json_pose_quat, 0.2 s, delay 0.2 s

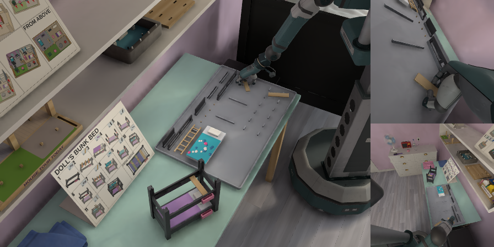R 111 615 2, 8 0 -100, -1 100 0, 9, tips 17 28 106, 18 62 107, 6 43 72. Base. Camera -1461 992 1508, 66 -3 -75, -5 -100 -1
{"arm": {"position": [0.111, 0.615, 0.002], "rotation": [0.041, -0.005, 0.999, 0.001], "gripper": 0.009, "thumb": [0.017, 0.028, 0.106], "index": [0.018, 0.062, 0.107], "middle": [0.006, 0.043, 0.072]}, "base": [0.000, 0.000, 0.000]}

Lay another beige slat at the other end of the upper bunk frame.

{"arm": {"position": [0.111, 0.615, 0.050], "gripper": 0.000, "thumb": [0.018, 0.034, 0.104], "index": [0.019, 0.056, 0.105], "middle": [0.006, 0.043, 0.068]}}
